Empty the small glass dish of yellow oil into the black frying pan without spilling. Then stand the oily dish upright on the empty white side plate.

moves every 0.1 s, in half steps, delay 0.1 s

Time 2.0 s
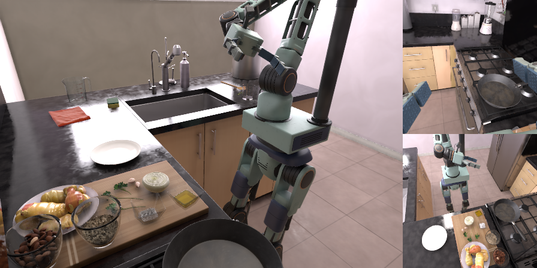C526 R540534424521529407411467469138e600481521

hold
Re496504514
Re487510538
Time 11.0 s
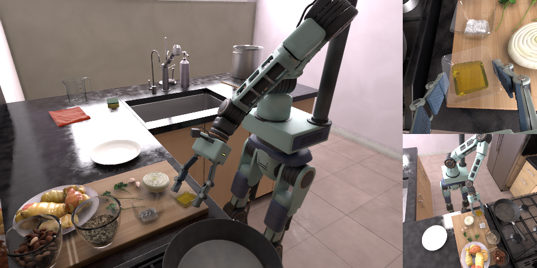C526 R490625402452574453430500571081e578505424

R500496500
R500488500
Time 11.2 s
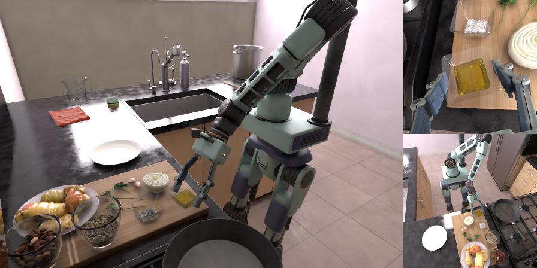C526 R490625402452574453430500571081e578505424

R500476500
R500462498
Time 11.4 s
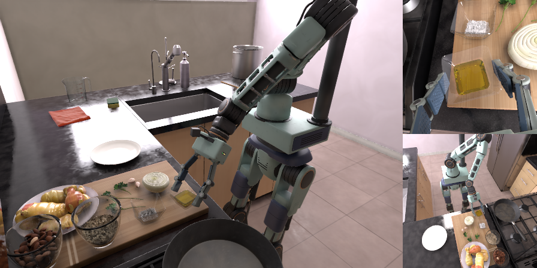C526 R490624402452574453430500571081e578503426

R502446490500498500500e507450552
R505432478500492500500
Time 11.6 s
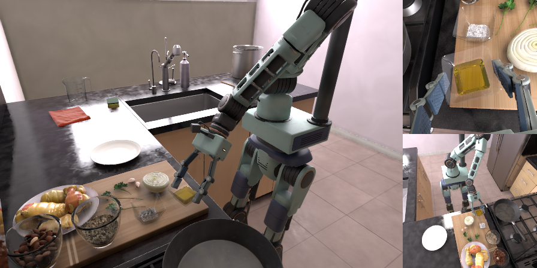C526 R490620402452574453430500571081e578499430

R509430464500484500500
R511440452498474500500
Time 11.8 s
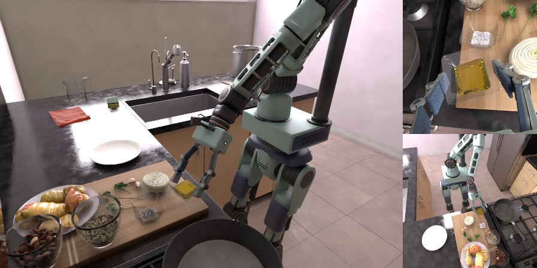C526 R491612400454574452428500569081e579492437

R514456442498468500500
R512470440500464500500
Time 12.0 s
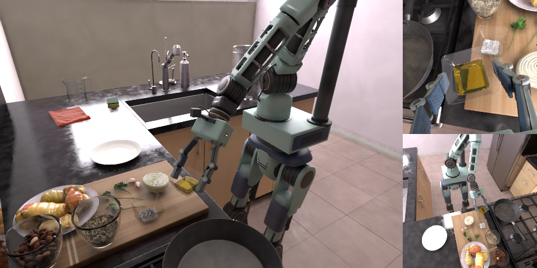C526 R492606395458574448422500563081e576487445

R514482438500464500500
R516488436500466500500
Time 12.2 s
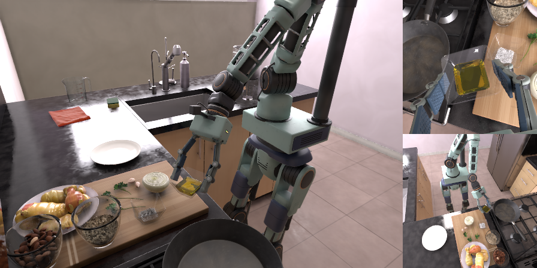C526 R493602388465574443414500552081e573485448

R516494434504466502500e487516474
R514500432510468504500e495522466
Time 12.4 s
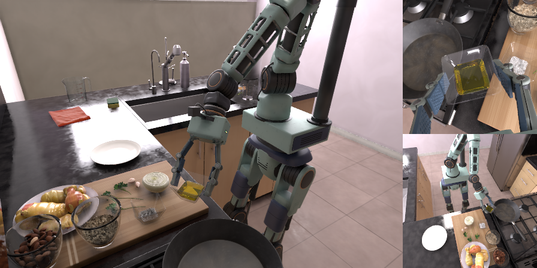C526 R495601381473574439408499540081e570485447

R516504430514470506500e501524464
R516506432514476508500e507526464
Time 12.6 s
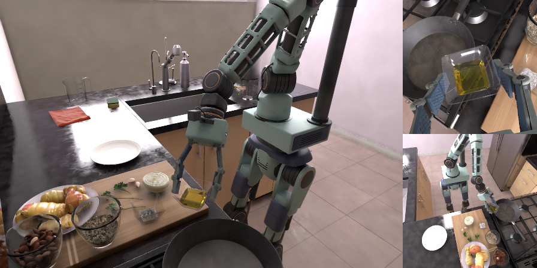C526 R496601374479576439404497528081e569487443

R514506438512482510500e513526466
R511506446510488508500e515526470
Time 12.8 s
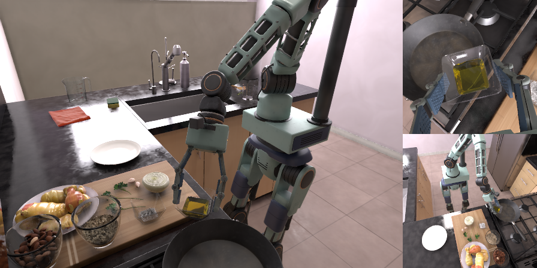C526 R498601366483579441402493518081e570490439

R509504456506492504500e511520476
R507502472502496502500
